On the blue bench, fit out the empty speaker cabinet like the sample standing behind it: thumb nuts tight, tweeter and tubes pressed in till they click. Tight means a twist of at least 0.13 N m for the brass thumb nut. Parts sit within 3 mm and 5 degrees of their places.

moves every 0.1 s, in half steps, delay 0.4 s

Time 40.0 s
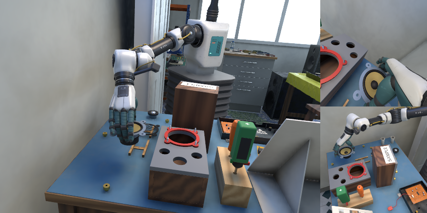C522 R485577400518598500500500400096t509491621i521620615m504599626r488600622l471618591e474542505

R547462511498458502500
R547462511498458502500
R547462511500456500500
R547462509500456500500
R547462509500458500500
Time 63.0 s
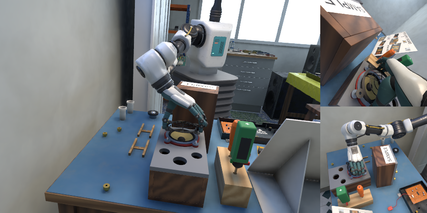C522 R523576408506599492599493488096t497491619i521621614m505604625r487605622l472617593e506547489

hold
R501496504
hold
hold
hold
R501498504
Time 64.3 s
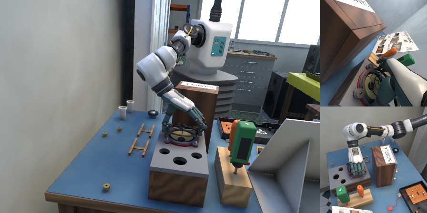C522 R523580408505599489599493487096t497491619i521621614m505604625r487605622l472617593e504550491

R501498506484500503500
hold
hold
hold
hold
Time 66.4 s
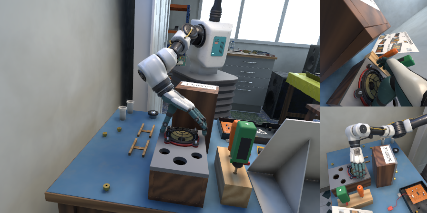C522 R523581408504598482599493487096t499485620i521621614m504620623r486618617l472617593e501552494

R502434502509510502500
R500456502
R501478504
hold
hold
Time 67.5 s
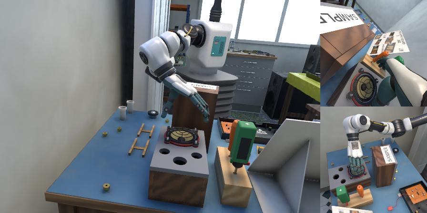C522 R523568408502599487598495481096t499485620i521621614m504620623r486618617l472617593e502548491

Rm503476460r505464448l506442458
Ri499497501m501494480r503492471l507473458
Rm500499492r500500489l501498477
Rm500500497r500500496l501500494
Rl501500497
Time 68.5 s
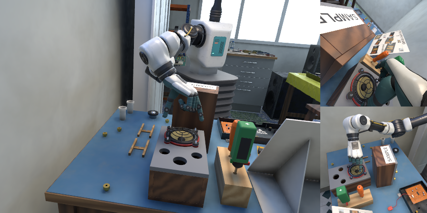C522 R523568408502599487598495481072t515488623i515606624m506544575r490540566l479539561e502548491

R473494485513536495500i500488500
R468494484513540495500t500509499i500491499
R468492484513540493500t500511500i500489500
R469492486513538493500t500513500i500488500
R467492486513538491500t500512500i500488500
R467494486513540491500t500509500i500495500
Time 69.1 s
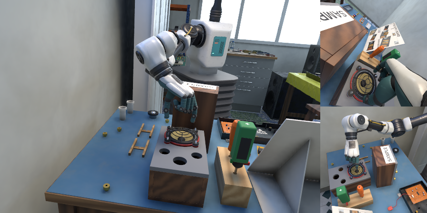C522 R519568406503600493593495464046t515505625i515588626m506544575r490540566l479539560e502546490

R466494484510540490500t500507500i500495500
R467494486510540490500t500502500i500496500
R467492486510538490500i500498500
R467492486510538488500t501509498i501489498m500500498r500501499l500501498
R469494486508540488500t500501500i499499500m500499500r500501500l500500499
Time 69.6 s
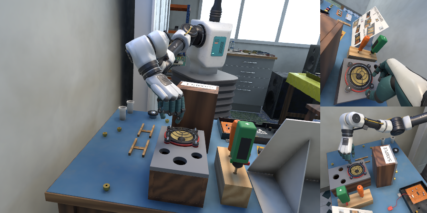C522 R511567402509600503576496435023t515520625i515572625m506544574r490540566l479539560e501543489

R467496488508540486500t501509498i501491498m500500499r500500499l500500498
R467494488506540487500t499497501i499504501m500500501r500500501l500500501
R465492488506538487500
R467494488506540487500l500500501
R467494490503540485500t500498500
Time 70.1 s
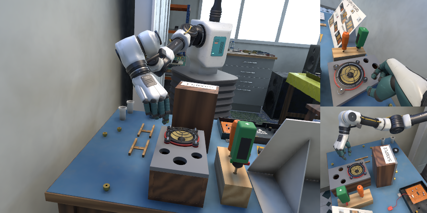C522 R504566397520598508551496414011t516528624i516564625m506544573r490540566l479539559e500540488

R467496490503540485500
R467494490501538485500
R469494490501538484500
R469494490499538484500
R467492490499540484500
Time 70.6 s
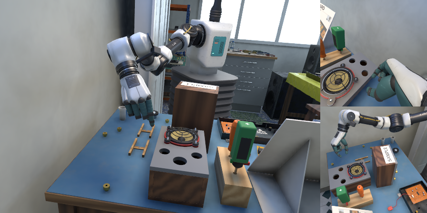C522 R496566393533594504520497402016t515525625i515568626m506544574r490540566l479539560e497540490

R468494492497540486500
R468494492497540486500
R470494492495540485500
R470494492495540485500
R470496492493540485500
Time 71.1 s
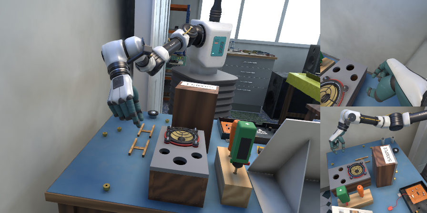C522 R488565389545589492487497401016t515525624i515568626m506544574r490540566l479539560e493541493

R470494492493540487500
R470494492491538487500
R472494491491538487500
R476496492492534489500
R481496496492528491500
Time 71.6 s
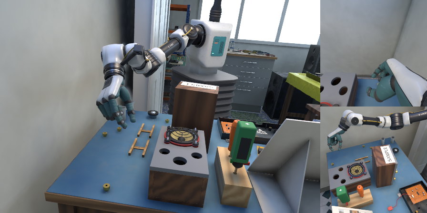C522 R480565385550582473455498411016t515525624i515568626m506544574r490540566l479539560e489544497

R489496498495518495500
hold
hold
hold
hold
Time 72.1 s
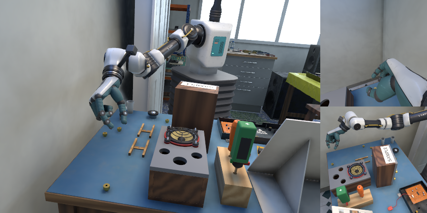C522 R474564382547575454432498427016t515525624i515568626m506544574r490540566l479539560e488547500

R501506504e500508498
R501520504e498522498
R501540504e496540499
R503550504e494548499
R503558504e494552501
R503550504500500500500e492548502
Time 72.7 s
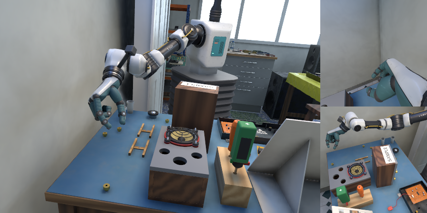C522 R473564381546574452429498430016t515525624i515568626m506544574r490540566l479539560e488547500

R501544504e492546500
R501542504e490544500
R501542504e490544500
R501542504e488542500
R501538504e486540501
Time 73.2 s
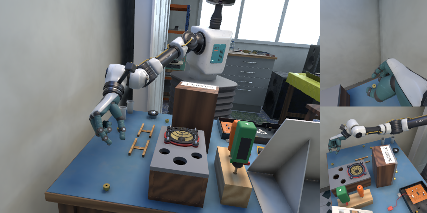C522 R473577381546575452429499430016t515525624i515568626m506544574r490540566l479539560e486558501

R501540504e484540503
R501534504e482536503
R501524506e478528504
Re484514503
R501496506498500500500
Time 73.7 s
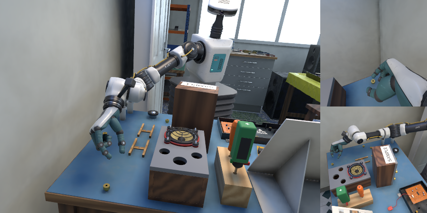C522 R473589381546575452429499430016t515525624i515568626m506544574r490540566l479539560e482569502

hold
R501496506
hold
hold
R491504485504506501500
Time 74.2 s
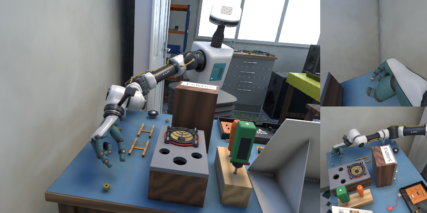C522 R473594381546575452429498430016t515525624i515568626m506544574r490540566l479539560e478573503

R484508469507512505500
R485516456511516506500
R487528456511516506500
R488536462511514506500
R495528476
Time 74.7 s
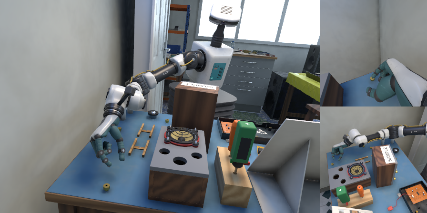C522 R472594381545575451428498430016t515525624i515568626m506544574r490540566l479539560e479575502

R500510492503504504500
hold
hold
hold
hold
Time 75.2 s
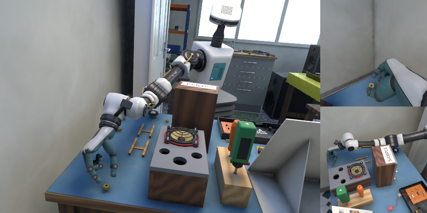C522 R468601370537580454421501438016t515525624i515568626m506544574r490540566l479539560e500576484

hold
R503498506
hold
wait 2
R502508508
R502520508
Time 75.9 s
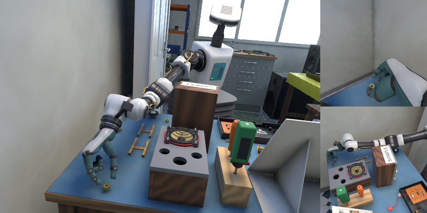C522 R468602370536581453421500439016t515525624i515568626m506544574r490540566l479539560e501576483

R502528508
R501526506
R501516506
hold
hold
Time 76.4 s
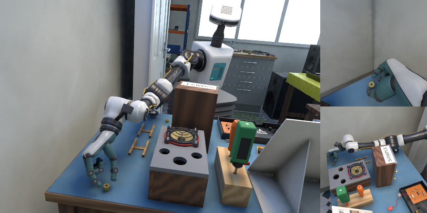C522 R468605371536581453421500439016t515525624i515568626m506544574r490540566l479539560e501577484

R503496506
hold
Rt500505500i500494500
hold
Rt500505500i500494500
Rt500504500i501494500
Rt500504500i501494500
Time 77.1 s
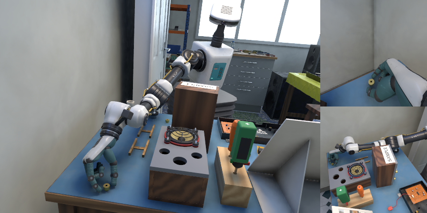C522 R468608371536581453421500439016t515525624i515568626m506544574r490540566l479539560e501578484

Rt500504500i501494500
Rt500504499i500494498r500500499
Rt501512496i502487495m500500497r500500497l500500498
Rt502520492i503480491l501500497
Rt503521492m500500497r500500497
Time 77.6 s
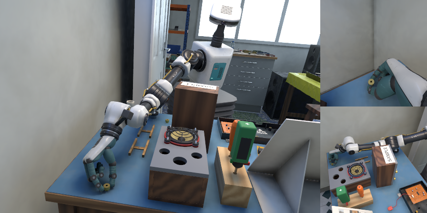C522 R468608371536581453421500439007t515531624i516561626m506544574r490540566l479539560e501578484

Rt503522492i504480491m500500497r500500497l501501497
Ri504480492m500500497r500500497
Rt503521493m500500497r500500497l500500498
Rt505520493i500479491m500500497r500500497l500500498
hold
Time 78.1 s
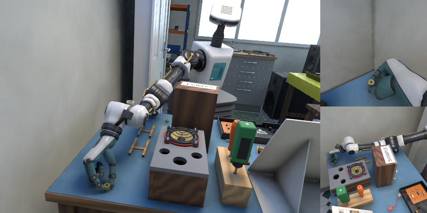C522 R468608371536581453421500439004t515532624i516558625m506544572r490540564l479539557e501578484

Rt509519493m500500497r500501497l500501498
hold
Rt506520493i504479491m500500497l500501498
Rt503521493r499501498
hold
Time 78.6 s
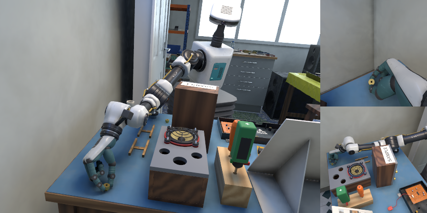C522 R468608371536581453421500439003t512533623i516558626m506544567r490540559l479540554e501578484

R501488506i499478490m500501499r499501499l500501499
R501478506
R501462506
R503448504t507520493r500501500
R501450506
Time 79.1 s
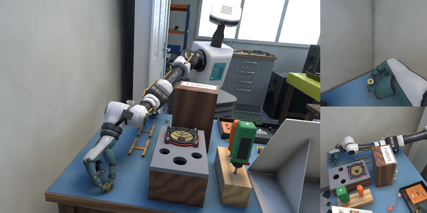C522 R468608371536581453421500439003t515533624i522558626m506544564r490542556l478541552e501578484

R501466506
R501486506
Rt507520493
hold
R503496507
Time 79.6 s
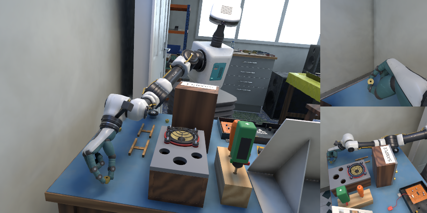C522 R468600371536581453421500439003t515533624i521558626m506545563r490542556l478542551e500576484

R519496525500492500500
R537498546500484500500
R553500563500476500500
R558500568500474500500
R546500550500480500500
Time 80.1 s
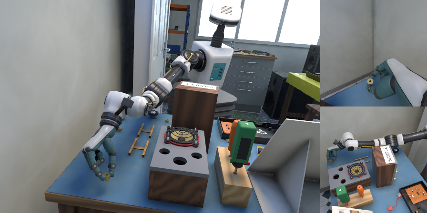C522 R468599371536581453421500439004t518533624i521558626m506545563r490543556l478542551e500576484

R525498526500488498500
hold
Rt505521492
hold
hold
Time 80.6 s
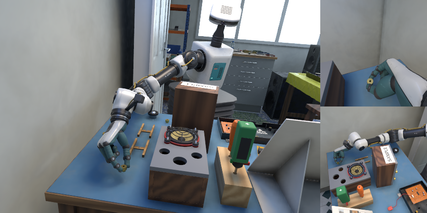C522 R479600383542581460431499427004t519533624i521558626m506545563r490543556l478542551e482578501

hold
R499494504
R499494504
hold
hold
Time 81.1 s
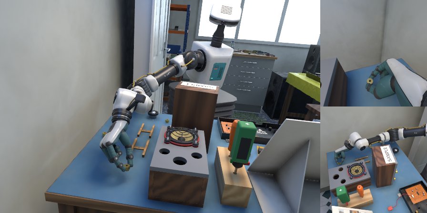C522 R480600383544581460433500426004t521532624i521558626m506545563r490543556l478542551e481578502

hold
R501490504
R501478504e507492497
R501464504e513480495
R501450506t501521493e519470494
R501444506e521464494
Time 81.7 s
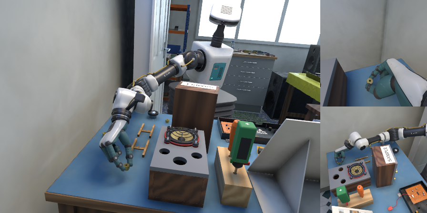C522 R479600383544581460433500426004t522532624i521558626m506545563r490543556l478542551e481577502

R501438506e521460492
R503440504e521460492
R501446504e519460492
R503456504e519462494
R500454502e517460495
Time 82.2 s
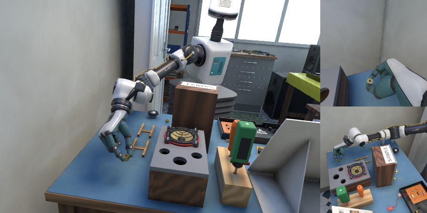C522 R479590384544580460433500426004t521532624i521558626m506545563r490543556l478542551e483572501

R503454504e517460495
R501452504e515458495
R503454504e513458495
R501454504e513458495
R503454504e513458495
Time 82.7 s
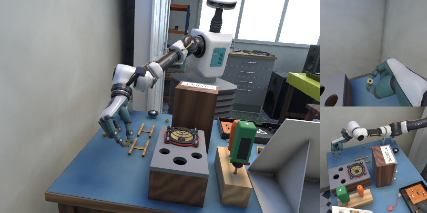C522 R479579384544581460433500426004t520532624i521558626m506545563r490543556l478542551e486562500

R501456504e513456495
R501456504e513456495
R501456504e511454496
R503454504e511454496
R503456504e511454496
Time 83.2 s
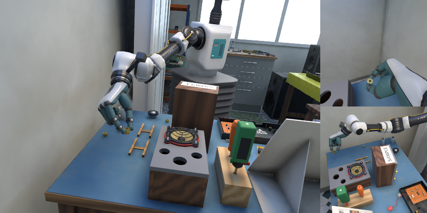C522 R479568384544581460433500426004t520532624i521558626m506545563r490543556l478542551e489552500

R501454504e511452496
R501454504e511452496
R502452502e511450496
R503456504e511450496
R503462504e510452498
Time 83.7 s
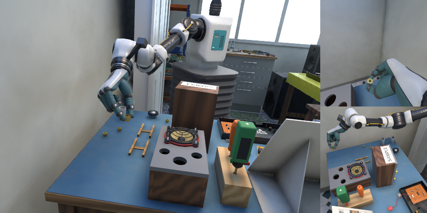C522 R479559384544581460433500426004t520532624i521558626m506545563r490543556l478542551e491541499

R501472504e508462498
hold
hold
hold
hold
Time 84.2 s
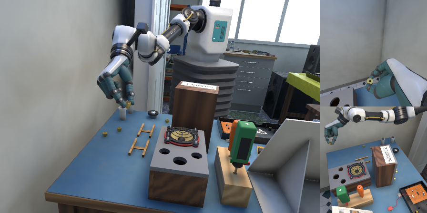C522 R479549383544581460433500426004t520532624i521558626m506545563r490543556l478542551e493530499

hold
hold
R518504521500494500500
R536516538500486500500
R556530556500478502500
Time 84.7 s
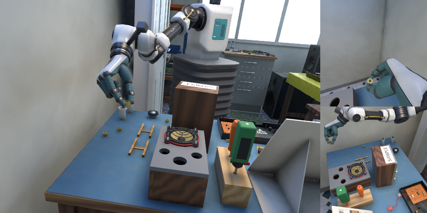C522 R479549383544581461433500426004t520532624i521558626m506545563r490543556l478542551e494528499

R564532565500474500500
R573536569500470500500
R573538571500470500500
R575538571500470500500
R573538569500470498500
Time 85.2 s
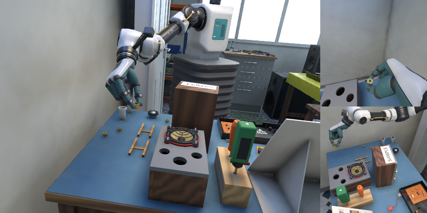C522 R486553390547581465440500420004t520532624i521558626m506545563r490543556l478542551e488531506

R572540567500470498500
R567544562500472500500
R550544547500478500500
R530540529500486500500
R515526513
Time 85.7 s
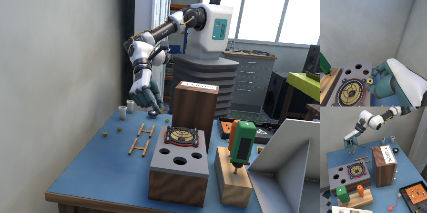C522 R504564407554581477461500408004t520532624i521558626m506545563r490543556l478542551e474530521

hold
R502498502
hold
hold
hold
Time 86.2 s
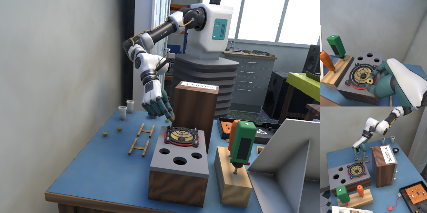C522 R512573416556581484473500404004t520532624i521558626m506545563r490543556l478542551e471531526

hold
R504498499
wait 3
R496508501
R494520501
R494524501
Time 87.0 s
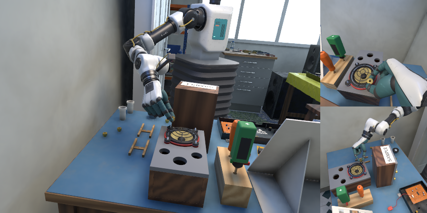C522 R513573415556581484473500404004t520532624i521558626m506545563r490543556l478542551e472532526

R498518502
hold
Rt503522492
hold
hold
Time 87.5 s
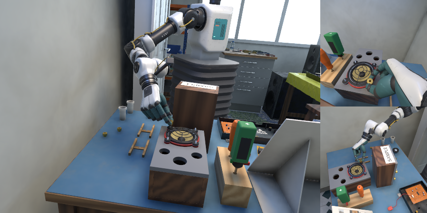C522 R511577415556581484473500404004t520532624i521558626m506545563r490543556l478542551e474534527

Rt501511496i498487495
Rt499500500i500500501
Rt500498500i501502500
Rt500496500i501504500
Rt499492500i500510499m500499503r500499502l500499501
Rt497492499i497510499m500500506r500499504l500500503
Rt496497500i496507500m500500506l500499504
